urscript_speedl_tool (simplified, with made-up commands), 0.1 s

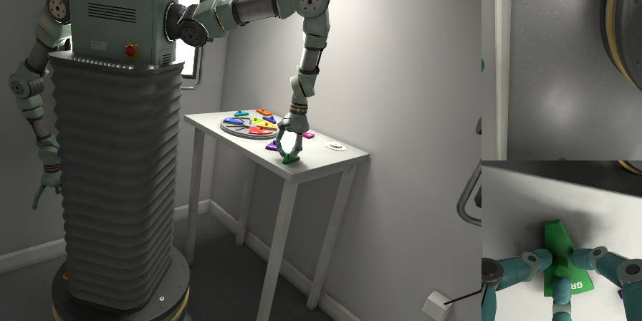R 224 401 1078, 0 100 0, -34 0 94, 21, tips 0 -19 146, 16 10 146, -16 9 146. L -719 832 1287, 0 100 0, 98 0 -18, 142, tips 0 82 147, 71 -41 147, -71 -41 147. Base. Camera 1288, 5 38 92, 99 -13 0

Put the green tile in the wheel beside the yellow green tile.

right: speedl(in_tool([0.000, 0.000, 0.000, 0.00, 0.01, -0.04]), a=5)
right: rq_move(231)
right: set_thumb([0.000, 0.000, 0.000])
right: set_index([0.000, 0.000, 0.000])
right: set_middle([0.000, 0.000, 0.000])
left: speedl(in_tool([0.000, 0.000, 0.000, 0.00, 0.00, 0.00]), a=5)
left: rq_move(0)
left: set_thumb([0.000, 0.000, 0.000])
left: set_index([0.000, 0.000, 0.000])
left: set_middle([0.000, 0.000, 0.000])
set_base([0.000, 0.000, 0.00])
